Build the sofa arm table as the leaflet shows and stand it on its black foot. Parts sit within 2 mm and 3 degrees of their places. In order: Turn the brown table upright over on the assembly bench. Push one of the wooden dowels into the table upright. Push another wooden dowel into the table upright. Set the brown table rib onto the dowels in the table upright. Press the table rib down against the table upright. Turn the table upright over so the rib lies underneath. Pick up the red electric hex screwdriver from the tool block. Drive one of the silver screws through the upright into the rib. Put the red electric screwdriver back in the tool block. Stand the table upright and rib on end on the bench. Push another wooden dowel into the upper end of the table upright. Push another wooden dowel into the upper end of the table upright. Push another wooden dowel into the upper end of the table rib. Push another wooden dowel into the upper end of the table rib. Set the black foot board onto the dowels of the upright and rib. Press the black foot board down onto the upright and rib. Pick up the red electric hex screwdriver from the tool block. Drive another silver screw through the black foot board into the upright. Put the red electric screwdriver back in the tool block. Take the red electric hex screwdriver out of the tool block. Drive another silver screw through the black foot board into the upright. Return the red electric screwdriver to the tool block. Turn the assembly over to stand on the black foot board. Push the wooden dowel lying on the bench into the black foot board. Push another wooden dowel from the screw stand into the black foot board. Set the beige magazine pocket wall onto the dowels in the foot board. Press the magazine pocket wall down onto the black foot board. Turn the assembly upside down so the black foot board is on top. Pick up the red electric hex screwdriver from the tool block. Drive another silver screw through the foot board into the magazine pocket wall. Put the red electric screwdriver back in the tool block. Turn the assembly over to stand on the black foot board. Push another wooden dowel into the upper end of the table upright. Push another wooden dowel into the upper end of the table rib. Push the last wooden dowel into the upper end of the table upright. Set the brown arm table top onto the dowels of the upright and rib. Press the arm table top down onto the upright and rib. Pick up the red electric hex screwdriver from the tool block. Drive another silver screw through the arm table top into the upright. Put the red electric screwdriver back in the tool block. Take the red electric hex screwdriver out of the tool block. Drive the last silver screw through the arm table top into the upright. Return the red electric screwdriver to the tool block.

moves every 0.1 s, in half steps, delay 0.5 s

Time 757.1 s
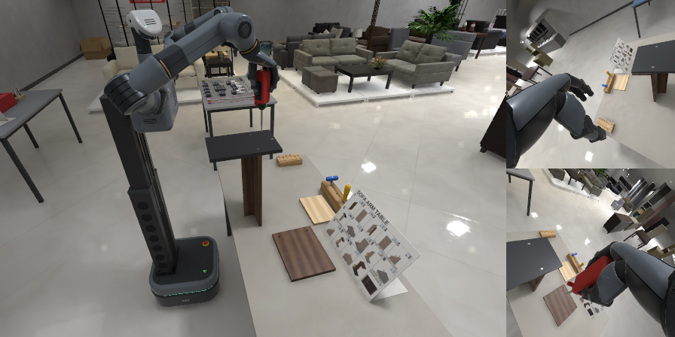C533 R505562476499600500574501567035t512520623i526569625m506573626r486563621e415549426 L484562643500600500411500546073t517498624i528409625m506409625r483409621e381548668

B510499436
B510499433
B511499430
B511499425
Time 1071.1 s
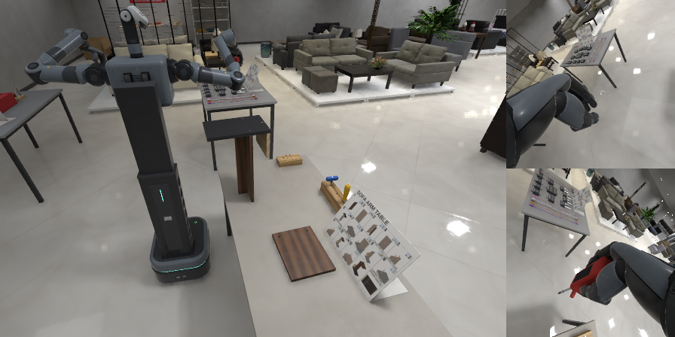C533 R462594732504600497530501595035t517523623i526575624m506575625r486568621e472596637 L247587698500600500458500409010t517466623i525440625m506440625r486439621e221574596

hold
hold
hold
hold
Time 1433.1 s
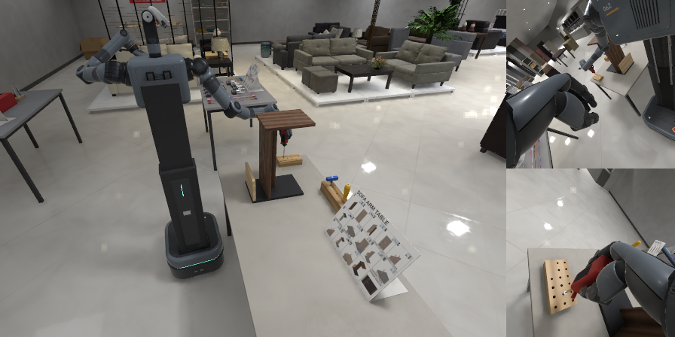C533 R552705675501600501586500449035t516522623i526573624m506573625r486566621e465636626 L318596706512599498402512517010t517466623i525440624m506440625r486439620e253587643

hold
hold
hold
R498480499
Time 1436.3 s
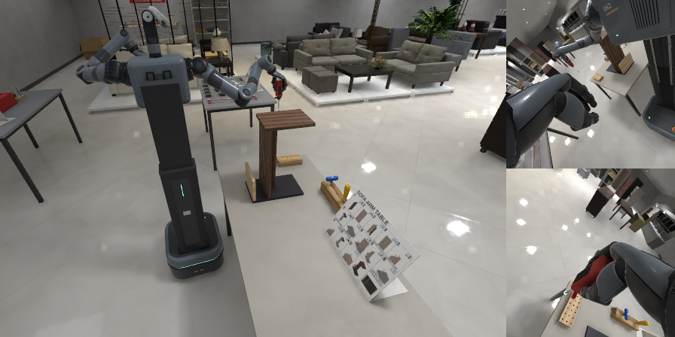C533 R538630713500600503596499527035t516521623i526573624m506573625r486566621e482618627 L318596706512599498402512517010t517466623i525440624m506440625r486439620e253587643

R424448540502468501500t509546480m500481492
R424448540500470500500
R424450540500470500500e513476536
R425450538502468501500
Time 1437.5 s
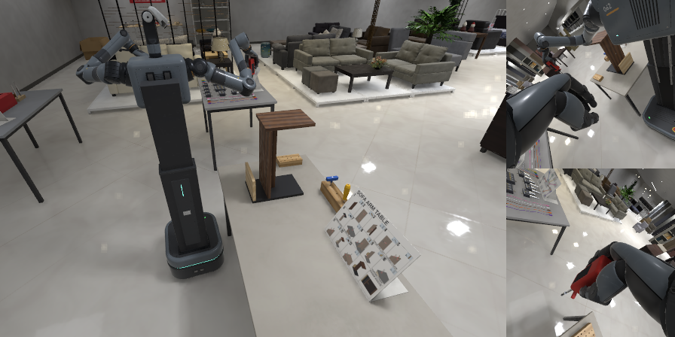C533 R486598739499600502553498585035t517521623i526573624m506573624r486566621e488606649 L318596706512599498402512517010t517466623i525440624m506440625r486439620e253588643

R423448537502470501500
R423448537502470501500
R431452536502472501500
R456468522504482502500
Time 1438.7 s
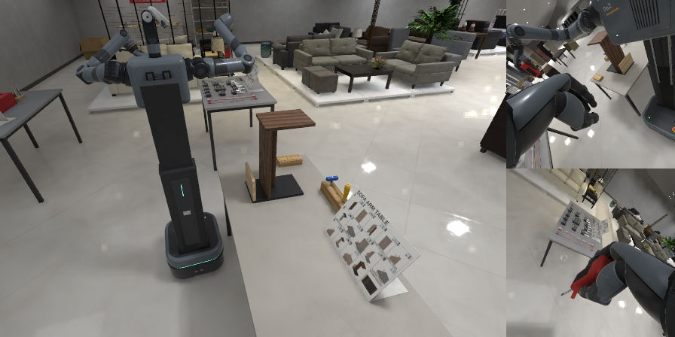C533 R449575758498600502504498600035t517521623i526573624m506573624r486566621e487581669 L318596706512599498402512517010t517466623i525440624m506440625r486439620e253588643

R505490483 B460500501
B451500500
B444500500
B439500500
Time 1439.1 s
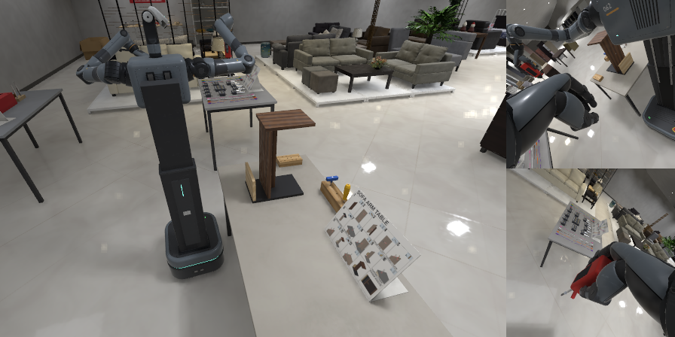C533 R449576758498600502504498600035t517521623i526573624m506573624r486566621e487581668 L318596706512599498402512517010t517466623i525440624m506440625r486439620e253588643

B437500501
B437500501
B439500501
B444500501
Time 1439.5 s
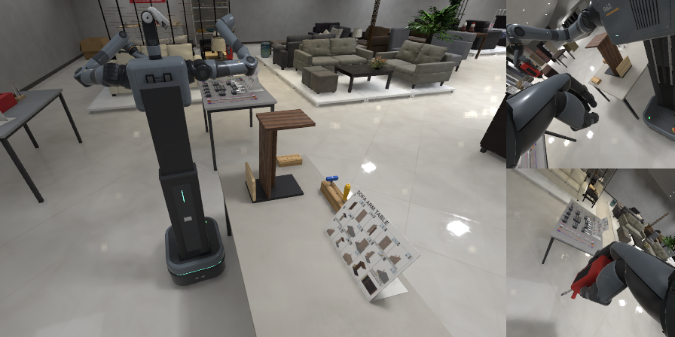C533 R454576743498600501504499600035t516521623i526573624m506573624r486566621e492581653 L323596691512599497402512517010t517466623i525440624m506440625r486439620e258588627

B450500501
B459500500
B470500500
B482500500
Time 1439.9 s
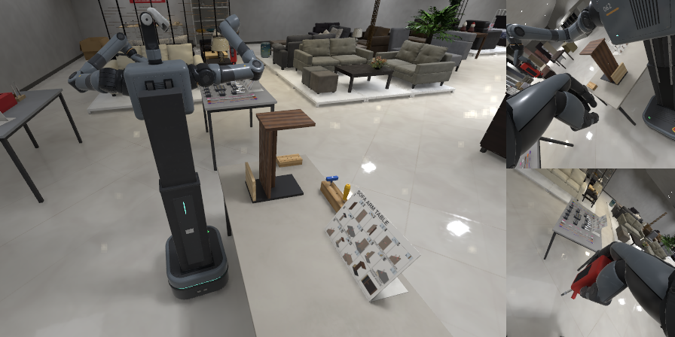C533 R463575715498600502503498600035t516521623i526573624m506573624r486566621e501581626 L332596663512599498402512517010t517466623i525440624m506440625r486439620e267588600

hold
B500500495
B502500488
B503500478
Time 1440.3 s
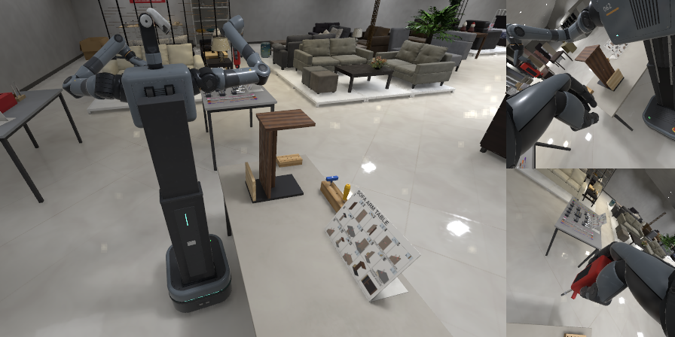C533 R470575693498600502503498600035t516521623i526573624m506573624r486566621e507581606 L339595641512599498402512516010t517466623i525440624m506440625r486439620e274588579

R506496492 B504500470
L507496492 B505500461
B505500455
R502498501 B506500449
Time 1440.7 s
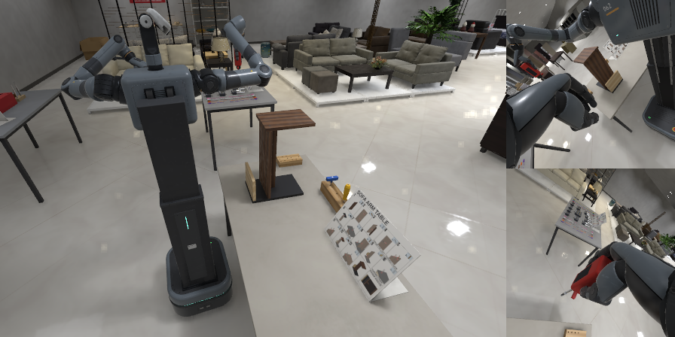C533 R471575690498600502504498600035t516521623i526573624m506573624r486566621e509581601 L340596638512599498402512517010t517466623i525440624m506440625r486439620e275588575

L499502504 B507500443
R500498502 B508500437
B509499432
R503496494 B509499428
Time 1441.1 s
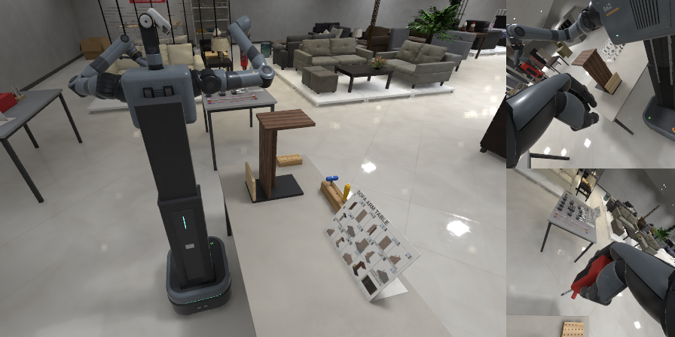C533 R484575684498600502512498599035t516521623i526573624m506573624r486566621e514581593 L349596644512599497404512525010t517466623i525440624m506440625r486439620e279588587

L502498496 B509499424
B510499421
B510499419
B510499417
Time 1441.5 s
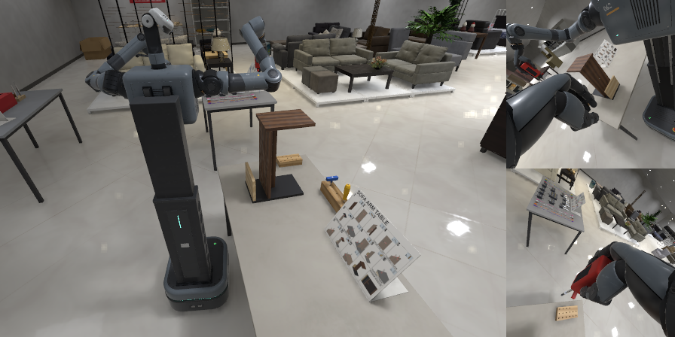C533 R508575671499600502529498596035t516521623i526573624m506573624r486566621e521581575 L368596654511599495410512541010t517466623i525440624m506440625r486439620e289588609

R498498498 B510499418
B510499418
B510499419
B510499421
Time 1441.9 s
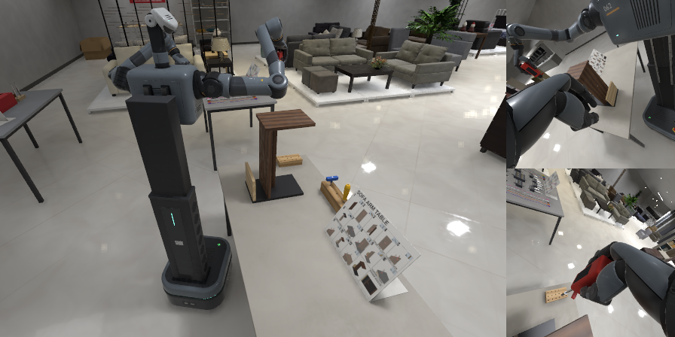C533 R535575645499600503550498587035t516521623i526573624m506573624r486566621e526581549 L395596661510599493421512560010t517466623i525440624m506440625r486439620e308588636

B509499425
B509499429
B509499433
B508499438
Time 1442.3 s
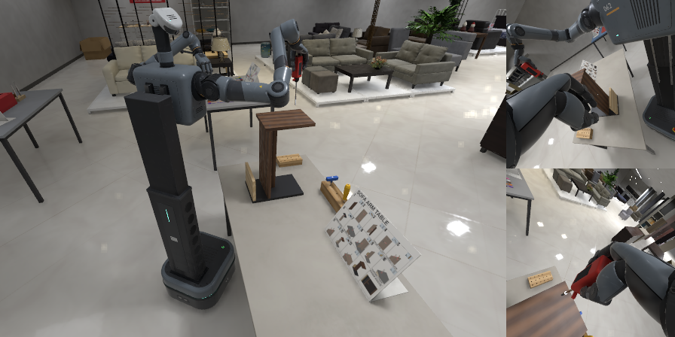C533 R557575612500600503570498572035t516521623i526573624m506573624r486566621e525582521 L425596662507599490439512578010t517466623i525440624m506440625r486439620e335588659

R497496502 B506499445
B506499451
B505499458
B504500465
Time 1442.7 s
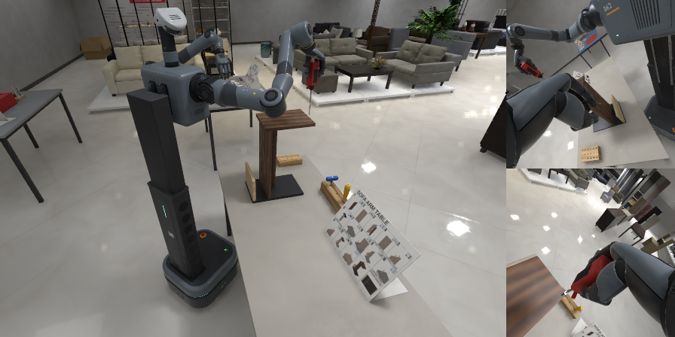C533 R571576572500600503586498551035t516521623i526573624m506573624r486566621e515582490 L456596655505599489461512591010t517466623i525440624m506440625r486439620e371588676

R497496503 B503500473
Rt508546480 L494500503 B503500480
R497496503 B502500488
R497496506
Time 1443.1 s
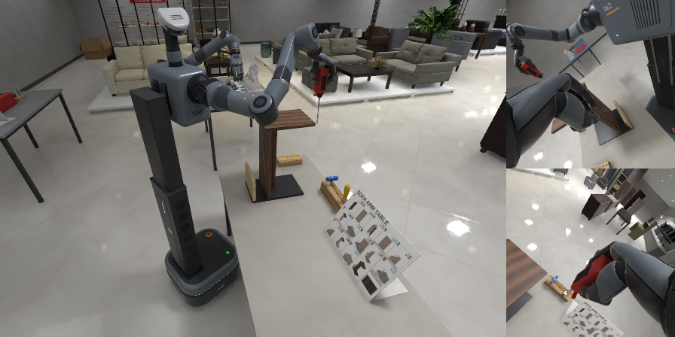C533 R574576549501600503593498538035t516521623i526573624m506573624r486566621e508581478 L473596647503599488475512596010t517466623i525440624m506440625r486439620e389588680

hold
R496496502 L496498502
hold
hold
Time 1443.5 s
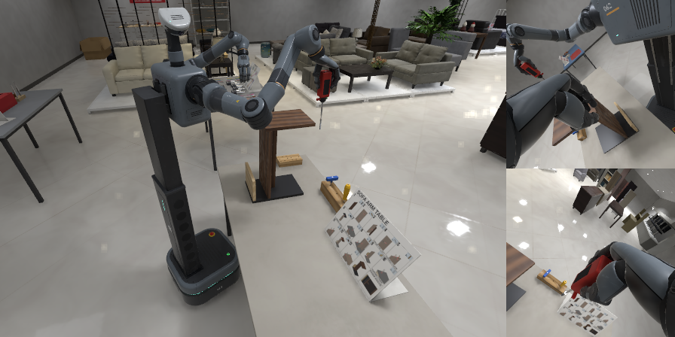C533 R574575534501600503596498530035t516521623i526573624m506573624r486566621e502581470 L482596641502599488484512598010t517466623i525440624m506440625r486439620e401588682

hold
hold
E510500
E533501
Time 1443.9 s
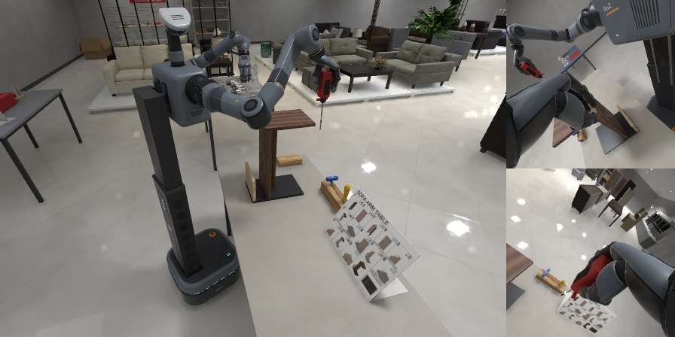C533 R574575534501600502596498529035t516521623i526573624m506573624r486566621e502581470 L482596641502599488484512598010t517466623i525440624m506440625r486439620e402588682

E566502
E599503
E624504
E638505
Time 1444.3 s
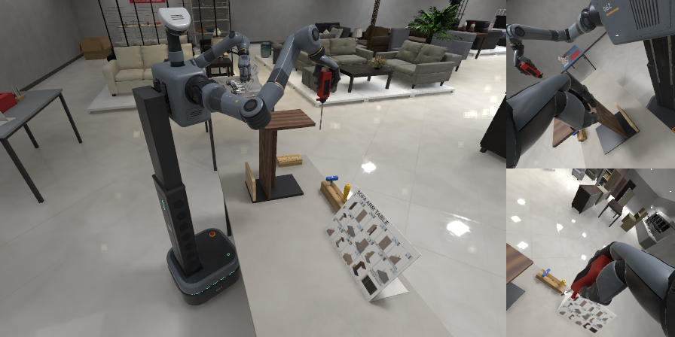C533 R574575534501600502596498529035t516521623i526573624m506573624r486566621e502581470 L482596641502599488484512598010t517466623i525440624m506440625r486439620e402588682

E639505
E627504
E604503
E570502
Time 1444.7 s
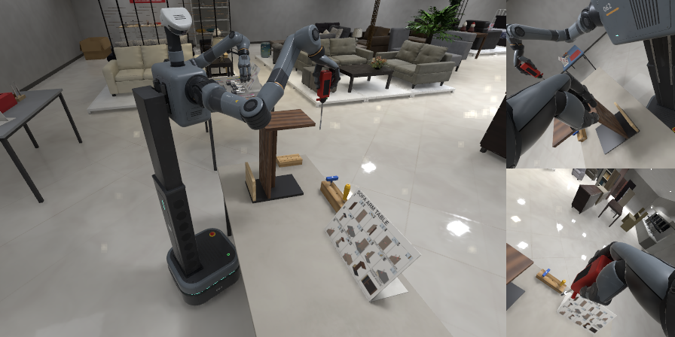C533 R574575534501600502596498529035t516521623i526573624m506573624r486566621e502581470 L482596641502599488484512598010t517466623i525440624m506440625r486439620e402588682

hold
hold
hold
hold
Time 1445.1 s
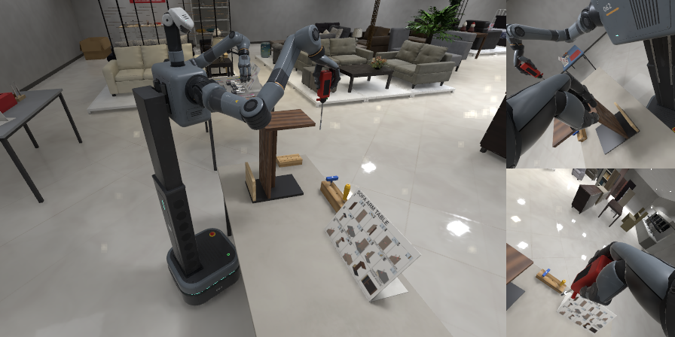C533 R574575534501600502596498529035t516521623i526573624m506573624r486566621e502581470 L482596641502599488484512598010t517466623i525440624m506440625r486439620e402588682

hold
hold
hold
R481496518500486500500
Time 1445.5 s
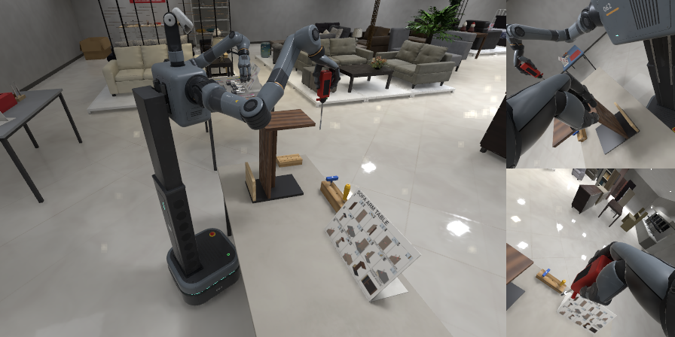C533 R574575534501600502596498529035t516521623i526573624m506573624r486566621e502581470 L482596641502599488484512598010t517466623i525440624m506440625r486439620e402588682

R467498537500470500500
R461498544500464500500
R460496546500464500500
R460496546500466498500
R461498544500466500500
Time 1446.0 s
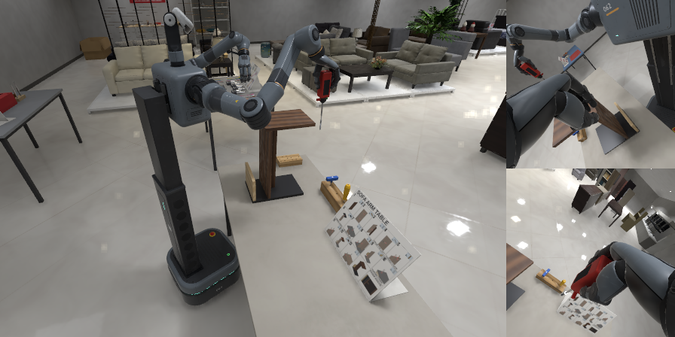C533 R573575534501600502595498530035t516521623i526573624m506573624r486566621e502581470 L482596641502599488484512598010t517466623i525440624m506440625r486439620e402588682

R461498542500464500500
R463496543500464500500
R463498543502466500500
R461496544502466500500
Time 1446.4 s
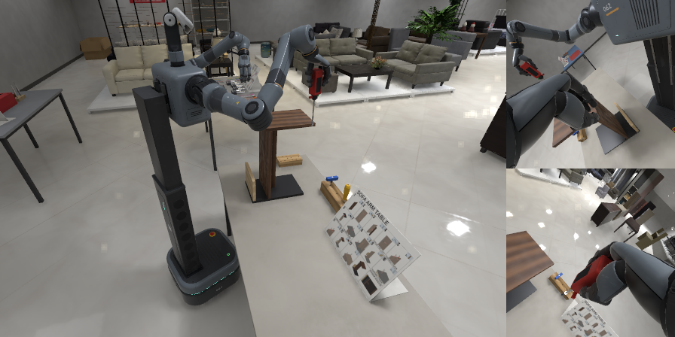C533 R565575544501600502584498554035t516521623i526573624m506573624r486566621e503583471 L482596641502599488484512598010t517466623i525440624m506440625r486439620e402588682

R461498544500466500500
R461496544500466500500
R461498544502464500500
R461498544502464500500
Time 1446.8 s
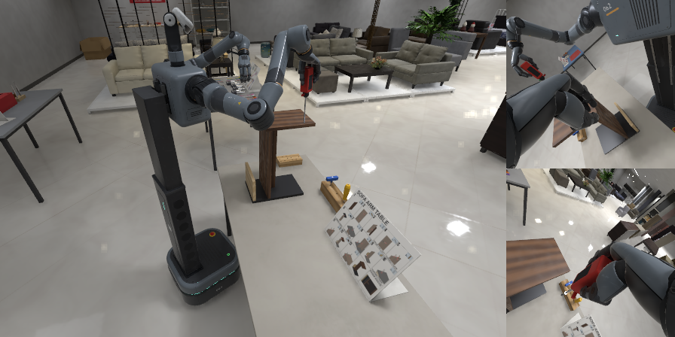C533 R556576555500600502564498577035t516521623i526573624m506573624r486566621e505584473 L482596641502599488484512598010t517466623i525440624m506440625r486439620e402588682

R463498543500466500500e515492516
R463496543500466500500
R461496544500466500500
R461498544502466500500
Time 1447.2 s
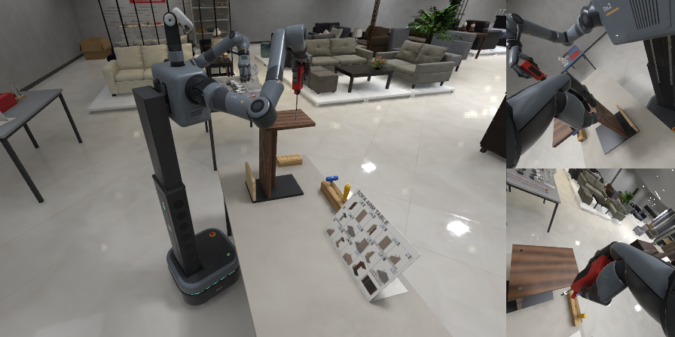C533 R548576563499600502544499590035t516521623i526573624m506573624r486566621e507583476 L482596641502599488484512598010t517466623i525440624m506440625r486439620e402588682

R461498544502466500500
R461498544500464500500
R463498543500464500500
R463498545502466500500
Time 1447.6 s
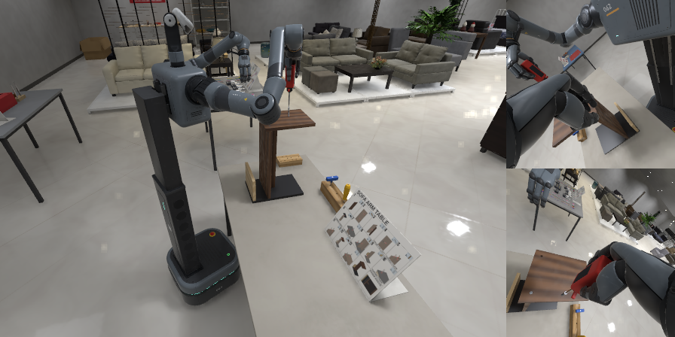C533 R539576574499600501516499599035t516521623i526573624m506573624r486566621e512581482 L482596641502599488484512598010t517466623i525440624m506440625r486439620e402588682

R461498544502466500500
R461498544500466500500
R461498544500466500500
R461498544502466500500
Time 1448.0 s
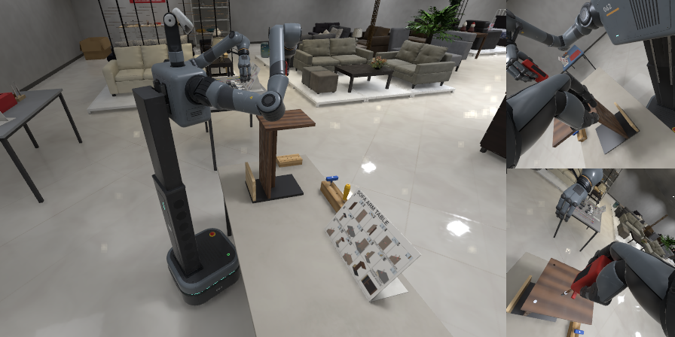C533 R530576583498600501489499599035t516521623i526573624m506573624r486566621e518582491 L482596641502599488484512598010t517466623i525440624m506440625r486439620e402588682

R461498544502466500500
R461500542500466500500
R461498542500466500500
R461500542500466500500
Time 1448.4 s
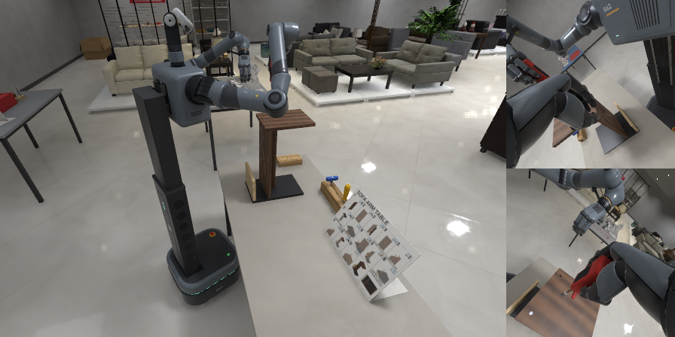C533 R522576593498600500463499593035t516521623i526573624m506573624r486566621e522583503 L482596641502599488484512598010t517466623i525440624m506440625r486439620e402588682

R467506535502472500500
R476514525502480500500
R487520511500490500500
R496520501
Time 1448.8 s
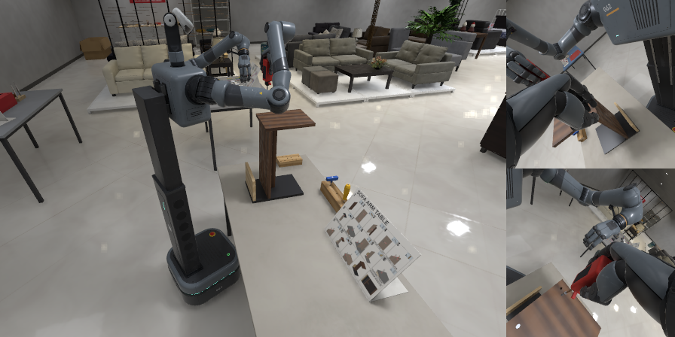C533 R514576603497600500440499580035t516521623i526573624m506573624r486566621e525584517 L482596641502599488484512598010t517466623i525440624m506440625r486439620e402588682

R501512496
R501502496
hold
hold
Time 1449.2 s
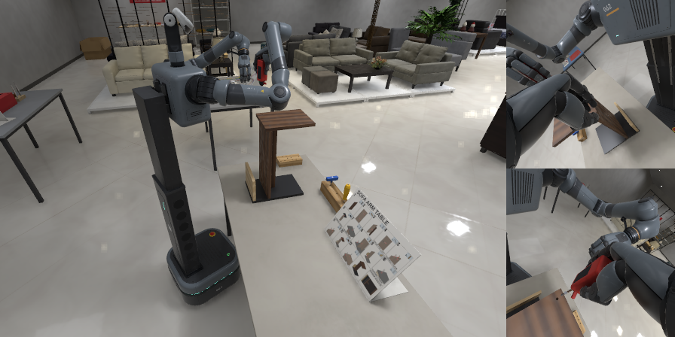C533 R508579609497600499428499569035t516521623i526573624m506573624r486566621e525585524 L482596642502599488484512598010t517466623i525440624m506440625r486439620e402588682

R500504500499500498500 L491520475
R502512499 L484542447
R500512498499500498500 L482550436
R499510496 L482548436
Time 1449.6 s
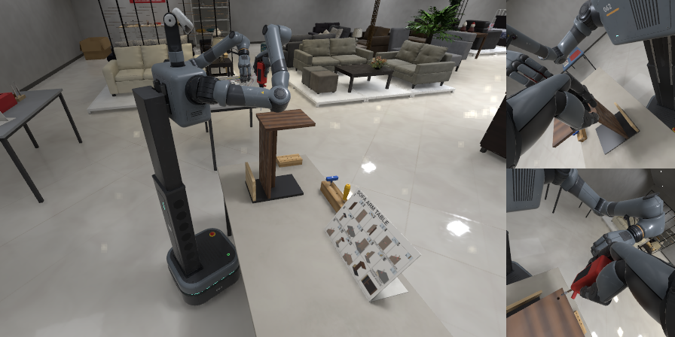C533 R509581608497600499428498569035t516521623i526573624m506573624r486566621e525586524 L482596641502599488484512598010t517466623i525440624m506440625r486439620e402588682

R499508498 L482550436
R500508500 L484550439
L483548441
L486546437498498500500
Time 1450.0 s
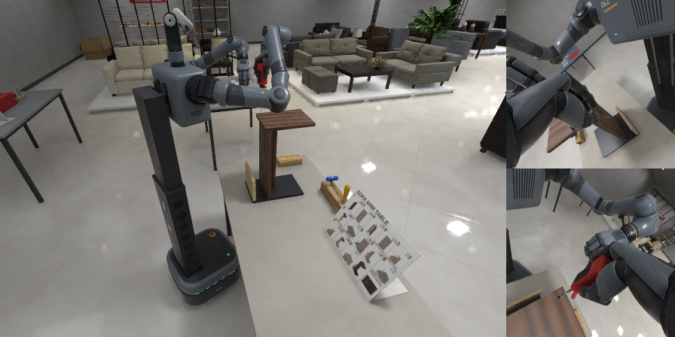C533 R509583608498600498428500569035t516521623i526573624m506573624r486566621e525587523 L480602634502599488484512598010t517467623i525440624m506440625r486439620e400590682

L493542433498494500500e504516493
L502536431500490498500
L513528429500484498500
L521520429500480500500
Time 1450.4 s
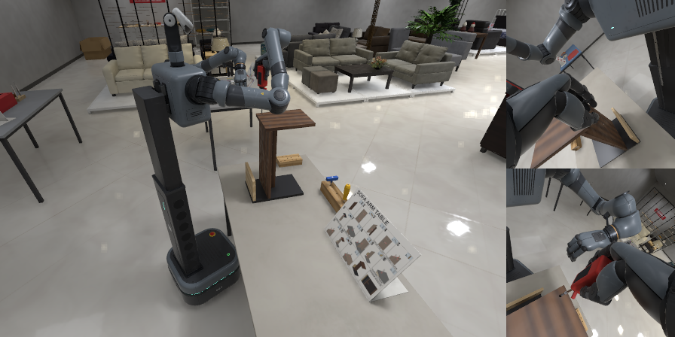C533 R509586608499600498428500569035t516521623i526573624m506573624r486566621e525588522 L476614619502599488484512598010t517467623i525440624m506440625r486439620e398597681

L528514433500478500500
L533510432500476498500
L533508432500474498500
L532508434500474498500
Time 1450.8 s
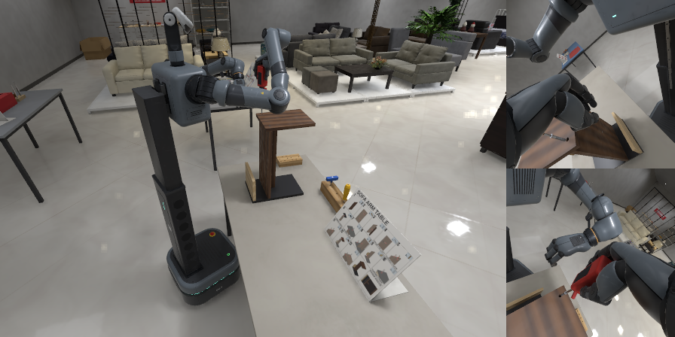C533 R509586608499600498428501569035t516521623i526573624m506573624r486566621e525588522 L477623604503599488477512596010t517467623i525440624m506440625r486439620e401601679

L536508435500472498500
L539508437500470498500
L543506450500468498500
L545506465500466498500
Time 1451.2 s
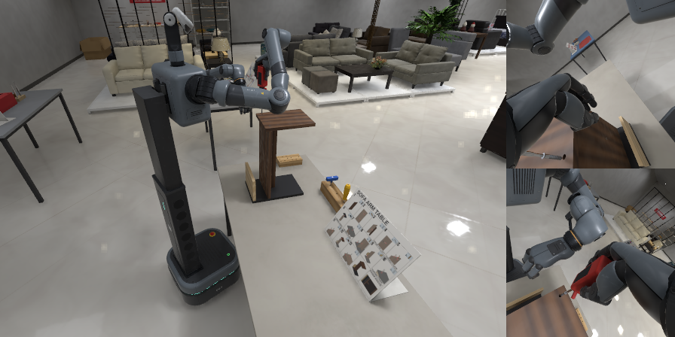C533 R509586608499600498428501569035t516521623i526573624m506573624r486566621e525588522 L483625591504599489462512592010t517467623i525440624m506440625r486439620e408603676

L546504478500464498500
L546502486500464498500
L547500491500464498500
L547502491500462498500
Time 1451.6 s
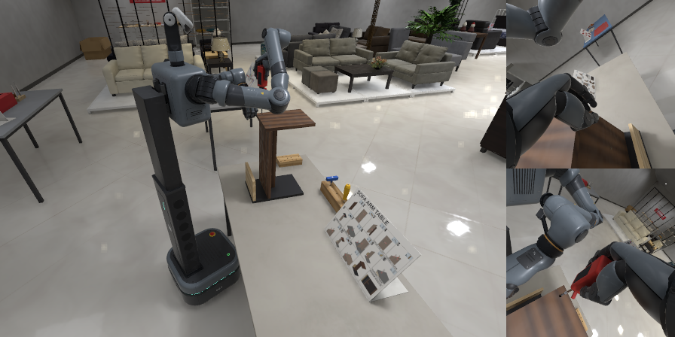C533 R509585608499600498428501569035t516521623i526573624m506573624r486566621e525588522 L491627577506599490444511582010t517467623i525440624m506440625r486439620e420606670

L547502491500464498500
L547502491500464498500
L545502490500464498500
L544500490500466498500
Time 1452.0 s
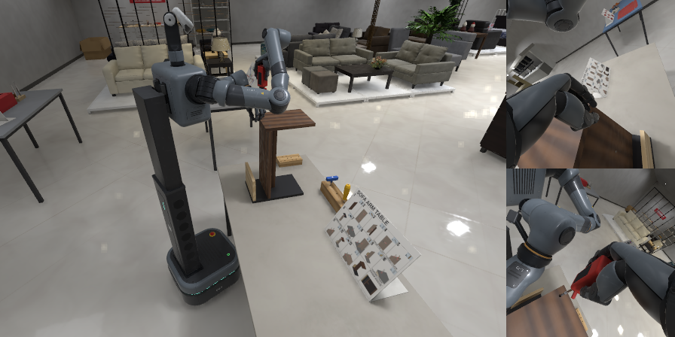C533 R509586608499600498428501569035t516521623i526573624m506573624r486566621e525588522 L503628572509599492422512562010t517467623i525440624m506440625r486439620e429609661

L526500494500480498500
hold
L500500502500498500500
hold
